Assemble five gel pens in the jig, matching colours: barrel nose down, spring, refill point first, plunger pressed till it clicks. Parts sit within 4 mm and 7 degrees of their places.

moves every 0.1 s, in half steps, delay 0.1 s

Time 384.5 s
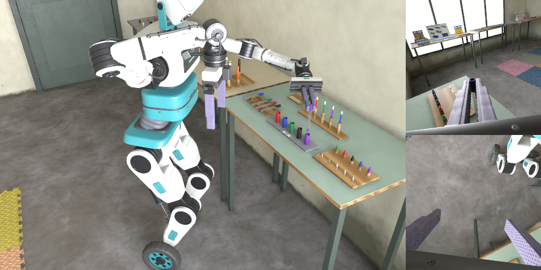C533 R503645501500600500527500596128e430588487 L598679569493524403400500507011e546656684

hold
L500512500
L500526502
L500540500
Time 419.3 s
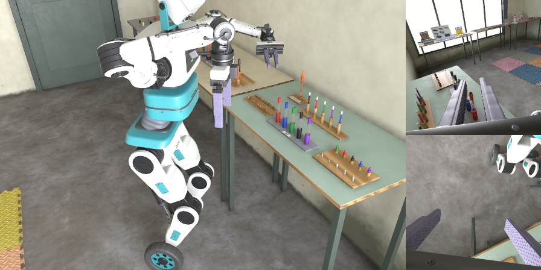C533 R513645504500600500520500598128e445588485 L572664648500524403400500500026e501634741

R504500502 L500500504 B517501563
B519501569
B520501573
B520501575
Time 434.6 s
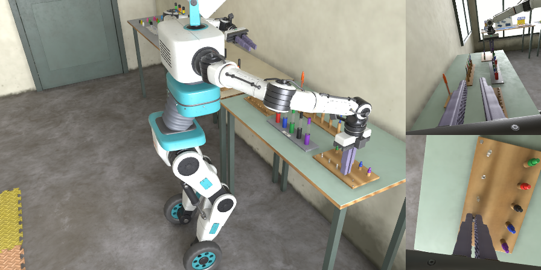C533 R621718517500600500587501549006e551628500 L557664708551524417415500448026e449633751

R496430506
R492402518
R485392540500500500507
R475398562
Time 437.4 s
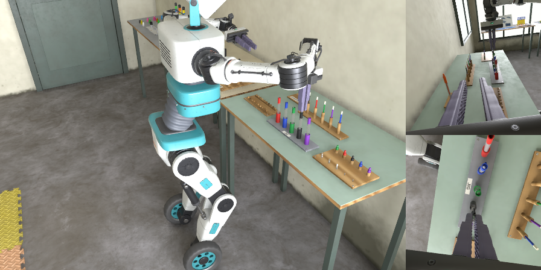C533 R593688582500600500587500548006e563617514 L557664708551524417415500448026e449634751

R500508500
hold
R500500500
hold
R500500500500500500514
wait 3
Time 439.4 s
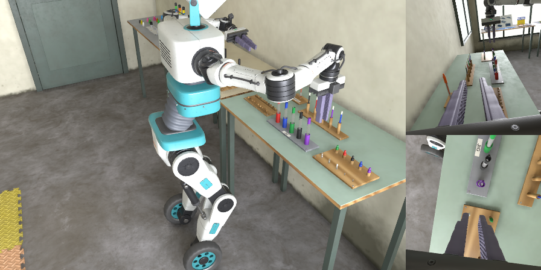C533 R607685548499600501587500548020e549622499 L557664708551524417415500448026e449634751

R539564407
R531584426
R523596444
R516594466e506510506
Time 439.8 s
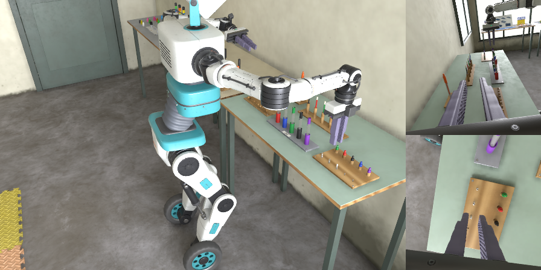C533 R615701530499600500588501548020e548627498 L557664708551524417415500448026e449634751

R508582484
R504558498
R500540500
R500520500
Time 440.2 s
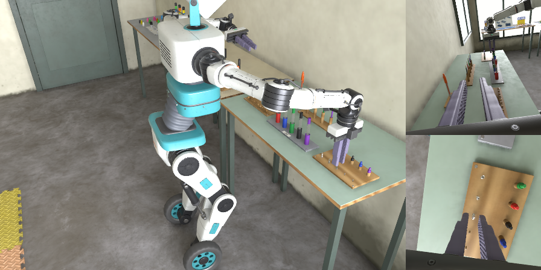C533 R616717526499600500587501548020e550628499 L557664708551524417415500448026e449634751

hold
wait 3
R500500502500500500487
hold
hold
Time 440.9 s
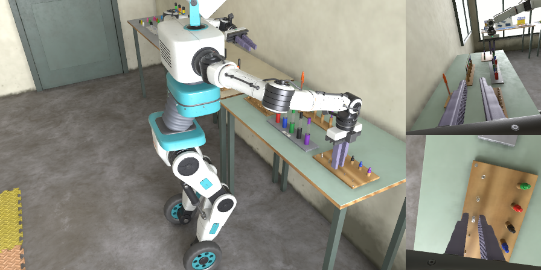C533 R616718526500600500587500548020e550628499 L557664708551524417415500448026e449634751

hold
hold
hold
R500486500500500500497
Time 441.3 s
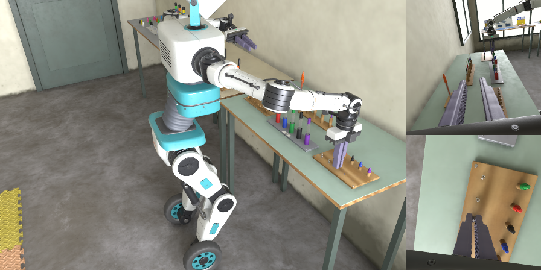C533 R616718526500600500587500548006e550628499 L557664708551524417415500448026e449634751

R500460500
R496428508
R490400520500500500507
R483390540
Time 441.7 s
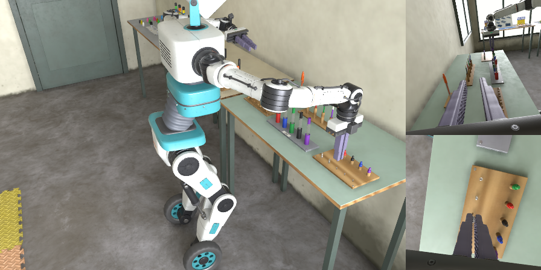C533 R615701530501600500587499549005e547626497 L557664708551524417415500448026e449634751

R473398564
R463416587e510474510
R457436601e520472518
R454452611e526472524
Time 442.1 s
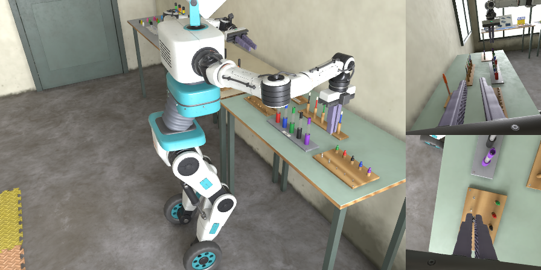C533 R608685546501600499587500549006e549621499 L557664708551524417415500448026e449634751

R452466615e534476532
R450474617e541476539
R450484621e545474547
R452490619e547474555
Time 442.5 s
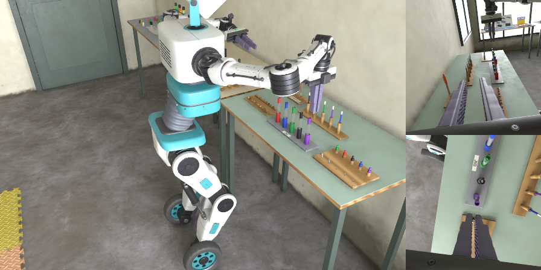C533 R597679572500600499587500549006e558616508 L557664708551524417415500448026e449634751

R454494613e545476559
R459498595e539480557
R471500568e527486544
R485504540
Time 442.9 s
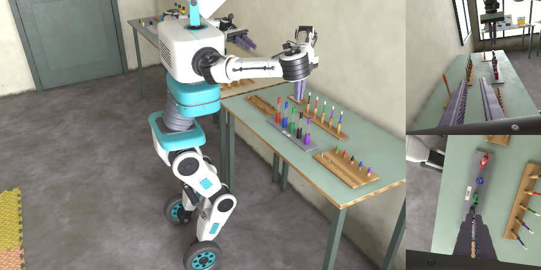C533 R588678592500600499587500549006e566611520 L557664708551524417415500448026e449634751

R494506516
R500506502
hold
hold
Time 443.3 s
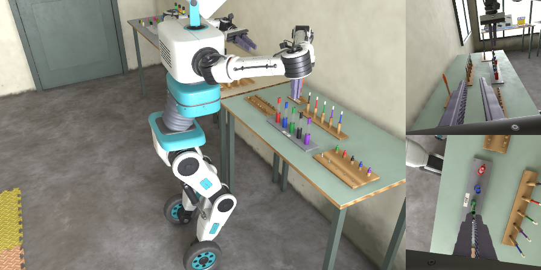C533 R588679594500600500587500549006e567611522 L557664708551524417415500448026e449634751

R500500500
hold
R500508500
R500522500
R500530500
R500532500
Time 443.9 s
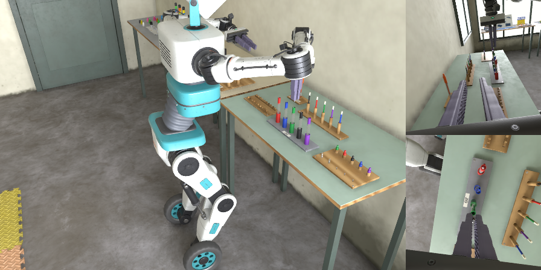C533 R588682594500600500587500549006e568613522 L557664708551524417415500448026e449634751

R500526500
R500520500
R500516500
R500516500
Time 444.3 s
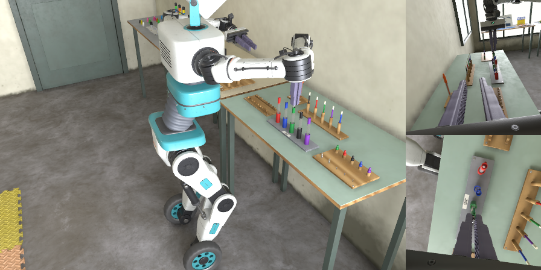C533 R588688594500600500587500549006e568615522 L557664708551524417415500448026e449634751

R500512500
R500506500
hold
hold
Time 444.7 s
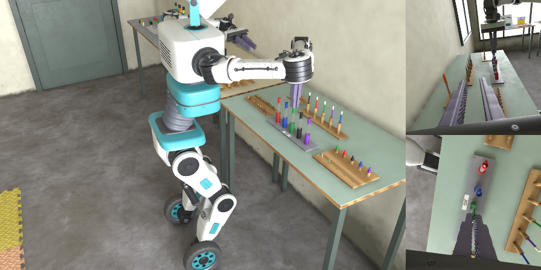C533 R588689594500600500587500549006e568615522 L557664708551524417415500448026e449634751

R500500500500500500514
hold
hold
hold
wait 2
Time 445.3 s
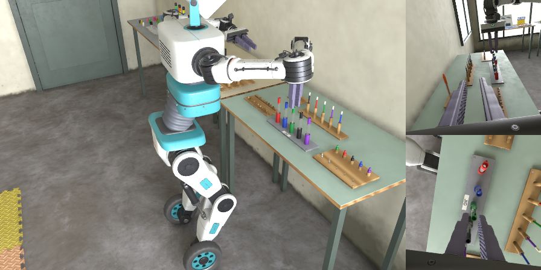C533 R588689594500600500587500549020e568615522 L557664708551524417415500448026e449634751

R500496498
R504482488
R512468472
R527470438
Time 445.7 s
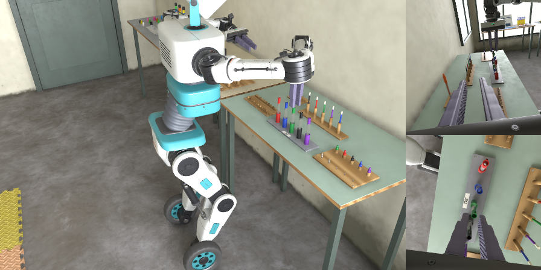C533 R589686591500600500587500549020e567615519 L557664708551524417415500448026e449634751

R541482405e455504439
R546494387
R546504385
R546516385
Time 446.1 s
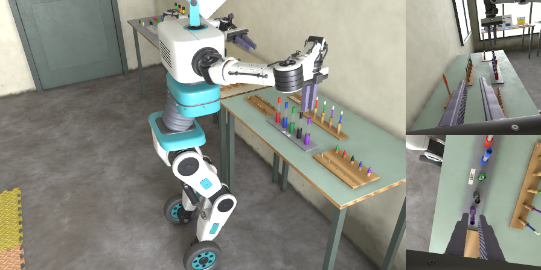C533 R598684568500600501587500549020e556618506 L557664708551524417415500448026e449634751

R546526387
R545542393
R541560403
R533582422
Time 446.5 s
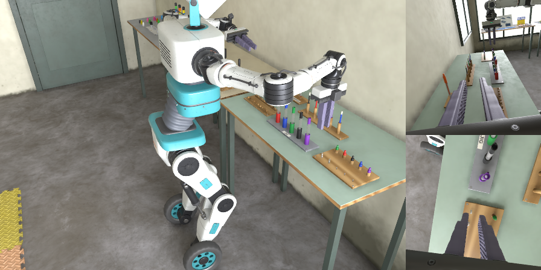C533 R608693545499600501587500549020e549624499 L557664708551524417415500448026e449634751

R525596440e494512496
R516594464
R510582482
R504564494
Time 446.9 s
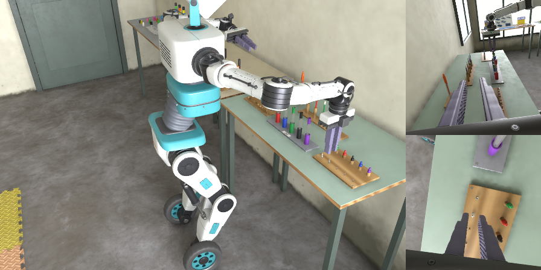C533 R612713536499600500587501549020e549627499 L557664708551524417415500448026e449634751

R502542500
R500520502
hold
hold
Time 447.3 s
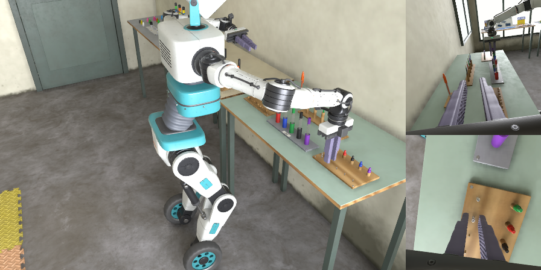C533 R612718536500600500587500549020e550628500 L557664708551524417415500448026e449634751

hold
R500500500500500500487
hold
hold
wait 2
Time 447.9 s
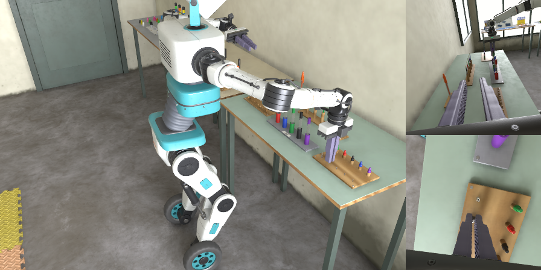C533 R612718536500600500587500549006e550628500 L557664708551524417415500448026e449634751

hold
R500484500500500500497
R500458500
R498426508
R490398524500502500507
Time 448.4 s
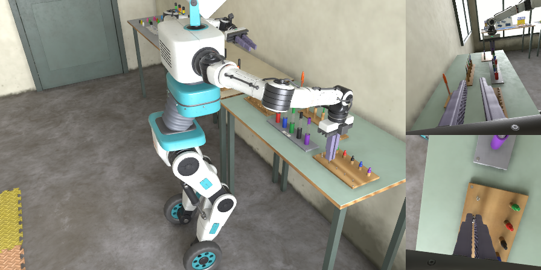C533 R612712536500600500587500549005e549627498 L557664708551524417415500448026e449634751

R481390546
R471400570
R461418591e522470520
R455436605e530466528
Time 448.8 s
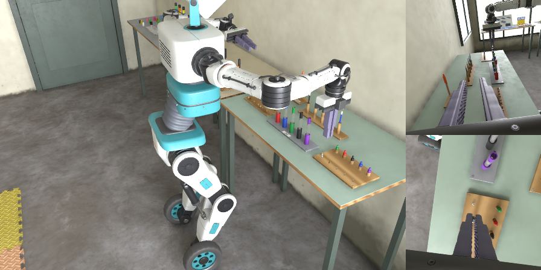C533 R607690548501600500588499548006e550622500 L557664708551524417415500448026e449634751

R452452613e539468537
R452466617e545468547
R450476621
R450484623
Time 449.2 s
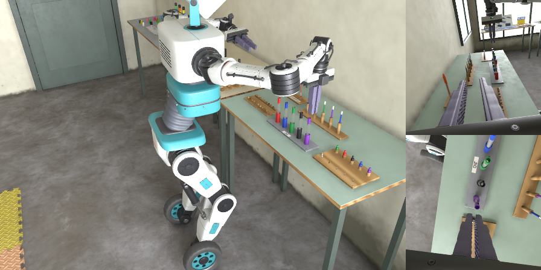C533 R596680573500600499588500548006e560615510 L557664708551524417415500448026e449634751

R450490621
R452496615e545472577
R459498597e535476572
R471500570e523484552
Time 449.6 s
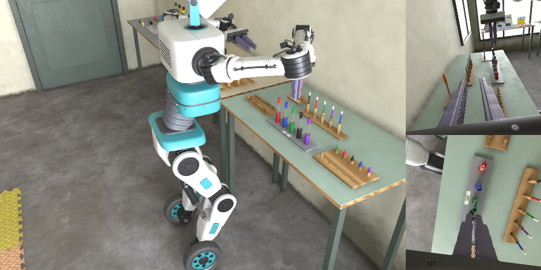C533 R585678598500600499588500548006e570609527 L557664708551524417415500448026e449634751

R483502542
R494506516
R500506502
hold
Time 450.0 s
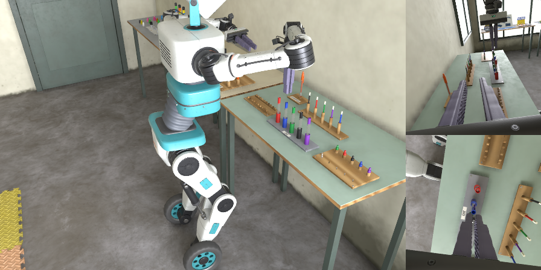C533 R582679606500600500588500548006e572608532 L557664708551524417415500448026e449634751

R500502500
hold
hold
R500514500
R500528500
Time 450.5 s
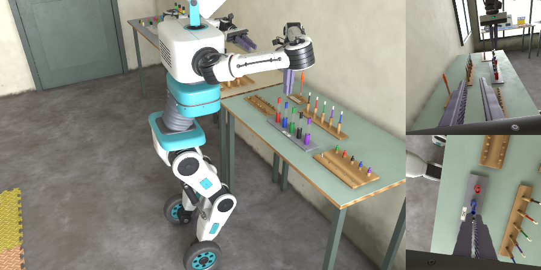C533 R582679606500600500588500548006e572609532 L557664708551524417415500448026e449634751

R500534500
R500530500
R500522500
R500518500
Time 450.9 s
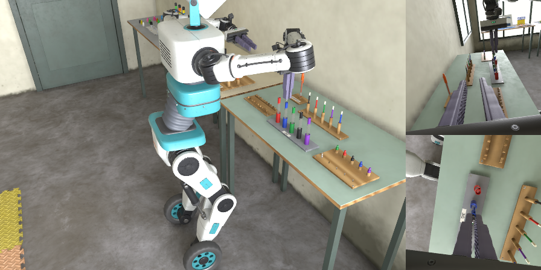C533 R582686606500600500588500548006e573612532 L557664708551524417415500448026e449634751

R500516500
R500514500
R500508500
hold
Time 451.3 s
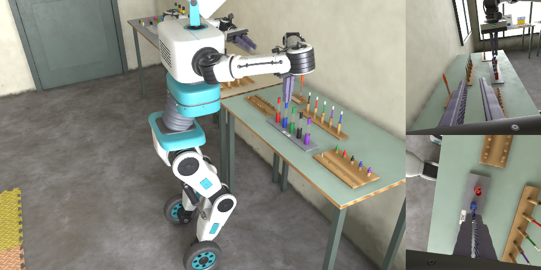C533 R582689606500600500588500548006e573613532 L557664708551524417415500448026e449634751

R500500500
hold
R500500500500500500514
hold
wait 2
